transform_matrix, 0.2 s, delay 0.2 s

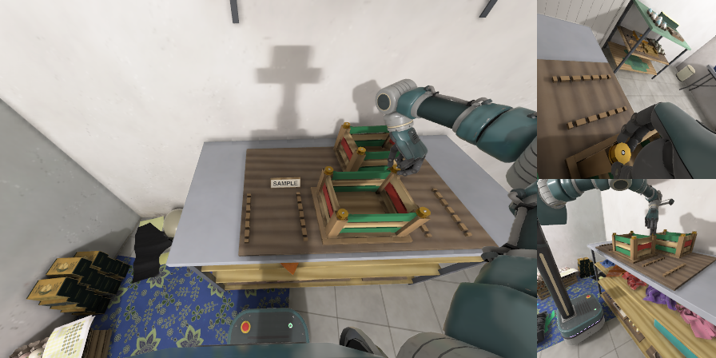R 509 -441 965, 0 0 -100, -80 -60 0, 21, tips 15 28 124, 24 65 125, 6 63 125, -10 42 56, -22 41 51. Base. Camera 120 -20 1393, 64 -1 -77, -2 -100 -1
matrix: 0.597 -0.802 -0.004 0.509 -0.802 -0.597 0.004 -0.441 -0.006 0.001 -1.000 0.965; gripper: 0.021; thumb: 0.015 0.028 0.124; index: 0.024 0.065 0.125; middle: 0.006 0.063 0.125; ring: -0.010 0.042 0.056; little: -0.022 0.041 0.051
base: 0.000 0.000 0.000

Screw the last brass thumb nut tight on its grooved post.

matrix: 0.912 -0.411 -0.010 0.509 -0.411 -0.912 0.001 -0.440 -0.010 0.003 -1.000 0.966; gripper: 0.028; thumb: 0.015 0.024 0.124; index: 0.024 0.067 0.125; middle: 0.006 0.068 0.125; ring: -0.010 0.043 0.056; little: -0.021 0.041 0.052
